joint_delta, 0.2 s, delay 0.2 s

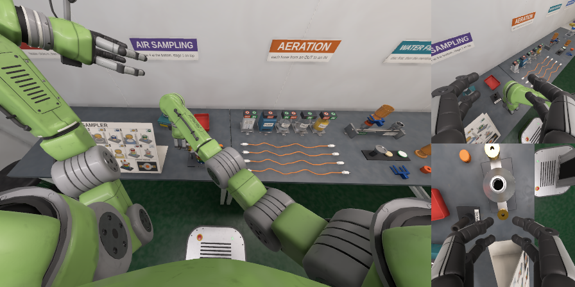R joints -40 38 37 29 47 -131 -87, 527 175 177, 0 -1 -100, -99 10 0, 31, tips 18 -23 146, 18 24 146, -18 23 147, -18 -23 147. L joints 34 16 95 47 133 -160 137, 517 251 595, 62 -54 -57, -66 -75 0, 85, tips 18 50 147, 18 -50 147, -18 -50 147, -18 50 147. Torso joints 749. Base. Camera 106 5 785, 57 1 -82, 3 -100 0

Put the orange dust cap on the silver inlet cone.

R501496493509495511478501t500500500i500500500m500500500r500500500 L500500500500500500500501t500500500i500500500m500500500r500501500 B500500500
